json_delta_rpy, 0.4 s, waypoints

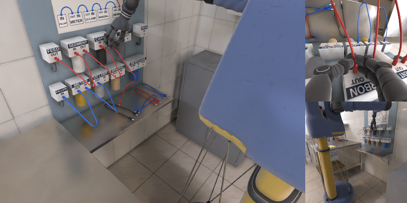R 885 32 1214, 28 36 -89, -10 93 34, 4, tips 0 -17 176, 15 6 178, -15 14 177. Base. Camera -124 678 1644, 58 -58 -57, -69 -73 4

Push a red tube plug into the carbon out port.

{"arm": {"position": {"x": 0.6, "y": 0.7, "z": -0.3}, "rotation": {"roll": -0.1, "pitch": 0.7, "yaw": 0.1}, "grip": 0.00, "thumb": {"thumb_x": 0.0, "thumb_y": 13.5, "thumb_z": -5.5}, "index": {"index_x": 0.0, "index_y": -11.0, "index_z": -4.5}, "middle": {"middle_x": 0.0, "middle_y": -10.5, "middle_z": -3.5}}, "base": {"forward": 0.0, "left": 0.1, "turn_left": 0.0}}
